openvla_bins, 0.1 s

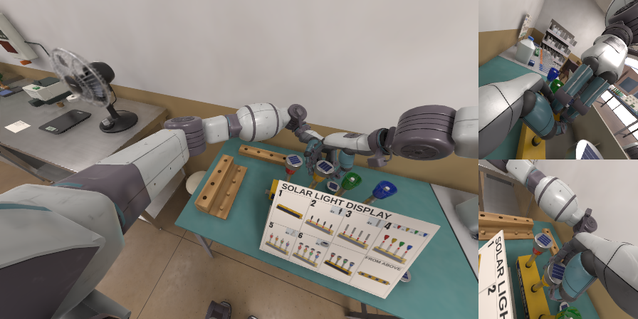R 294 25 543, 0 66 75, -42 -68 60, 57, tips 21 19 154, 33 97 155, 9 96 154. L 294 46 582, -21 95 -25, -97 -18 15, 21, tips 21 -30 153, 22 -86 154, 9 -56 79. Base. Camera 691, 0 -66 -75

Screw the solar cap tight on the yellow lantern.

128 128 128 128 124 124 107 128 131 128 128 126 128 128 126 128 128 128 128 128 128 128 12 128 128 128 128 128 128 128 128 128 128 128 128
